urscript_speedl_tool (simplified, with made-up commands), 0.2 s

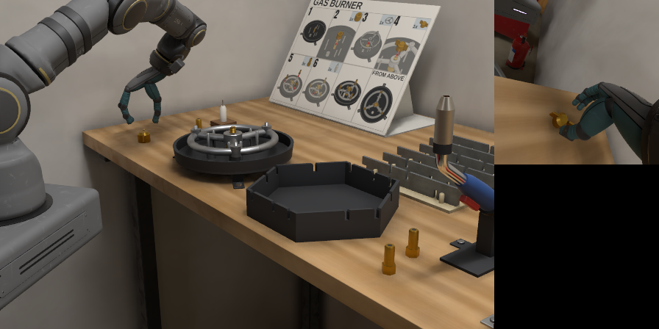R -233 353 1336, 0 100 0, -100 0 9, 42, tips 13 12 104, 18 66 105, 3 67 105. Base. Camera 1255, -1 33 94, 100 2 0

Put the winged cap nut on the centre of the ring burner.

speedl(in_tool([-0.001, 0.000, 0.088, 0.00, 0.00, 0.00]), a=5)
rq_move(121)
set_thumb([0.000, 0.000, 0.000])
set_index([0.000, 0.000, 0.000])
set_middle([0.000, 0.000, 0.000])
set_base([0.000, 0.000, 0.00])
